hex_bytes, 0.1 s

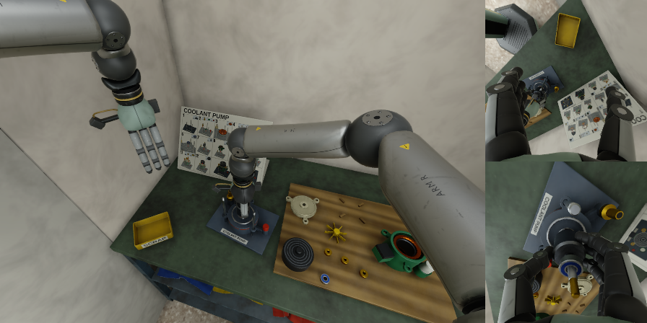R 2 655 424, 1 100 6, -9 -5 99, 43, tips 0 -27 144, 23 22 145, 0 33 147, -23 24 146. L -255 395 443, 0 100 -1, -51 1 86, 126, tips 0 76 145, 23 -74 147, 0 -74 147, -23 -74 147. Base. Head -1 45. Camera 1621, 0 71 70, 100 0 0

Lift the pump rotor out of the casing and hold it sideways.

7FC8007FE7FD7F769CC7F800800800800800800800800800800800800800800800800800800000800800800800800800800800800800800800800800800800800
